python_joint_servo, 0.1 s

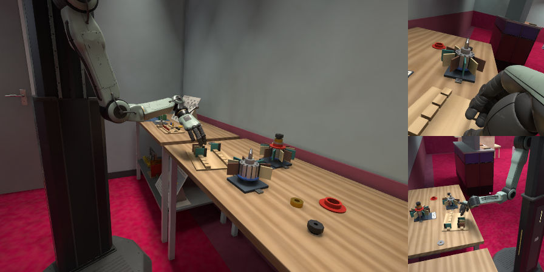R joints -91 11 89 -52 -103 118, 258 473 94, 33 28 -90, 84 -52 15, 14, tips 19 40 149, 31 73 150, 8 73 150, -14 49 79. Torso joints 768. Base. Camera 923 -235 372, -66 71 -24, 73 69 6
arm.servo_j([-1.592, 0.192, 1.561, -0.907, -1.790, 2.059])
arm.gripper.move(0.014)
arm.move_thumb(0.019, 0.040, 0.149)
arm.move_index(0.031, 0.073, 0.150)
arm.move_middle(0.008, 0.073, 0.150)
arm.move_ring(-0.014, 0.049, 0.079)
torso.move(0.768)
base.move(0.000, 0.000, 0.000)

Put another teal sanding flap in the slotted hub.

arm.servo_j([-1.615, 0.199, 1.528, -0.894, -1.788, 2.092])
